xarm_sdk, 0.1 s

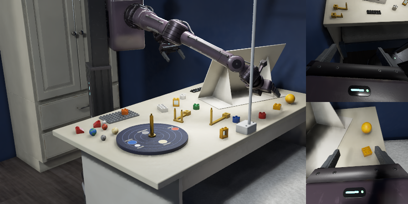R 558 -604 79, 73 38 -57, 46 -89 0, 95. L 407 165 112, 21 -79 -57, -97 -26 0, 110. Base. Camera -457 -2049 604, 29 91 -31, 95 -31 -3
right.set_servo_cartesian([557.9, -603.9, 79.3, 179.6, -55.0, 28.0])
right.set_gripper_position(732)
left.set_servo_cartesian([407.2, 165.2, 111.8, -179.7, -54.9, -75.3])
left.set_gripper_position(850)
base.move(0.0, 0.0, 0.0)

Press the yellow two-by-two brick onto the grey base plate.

right.set_servo_cartesian([557.9, -604.0, 79.5, 179.6, -55.0, 28.0])
left.set_servo_cartesian([407.2, 165.3, 111.9, -179.8, -54.9, -75.2])
base.move(0.1, 0.1, 0.0)
